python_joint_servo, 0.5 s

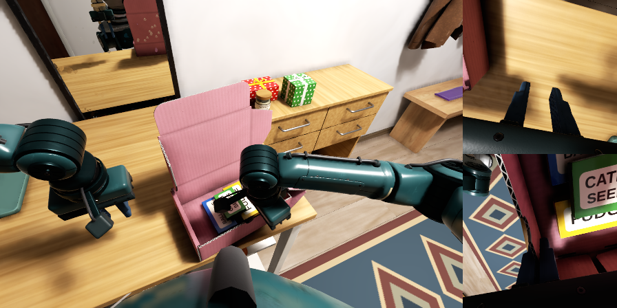R joints 63 25 -83 114 58 -106 145, 370 -86 843, 12 -20 -97, 87 50 0, 3. L joints 113 61 -124 138 80 -74 99, 334 231 918, 13 5 -99, -38 92 -1, 28. Torso joints 382. Base. Head 0 45. Camera 111 0 1312, 71 0 -71, 0 -100 0
right.servo_j([1.101, 0.439, -1.455, 1.991, 1.012, -1.846, 2.536])
right.gripper.move(0.003)
left.servo_j([1.979, 1.059, -2.158, 2.401, 1.389, -1.285, 1.726])
left.gripper.move(0.028)
torso.move(0.382)
base.move(0.000, 0.000, 0.000)
head.move(-0.001, 0.785)

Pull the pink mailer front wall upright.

right.servo_j([1.085, 0.387, -1.435, 1.948, 1.026, -1.871, 2.651])
right.gripper.move(0.000)
left.servo_j([1.977, 1.059, -2.159, 2.401, 1.387, -1.283, 1.726])
head.move(-0.002, 0.785)
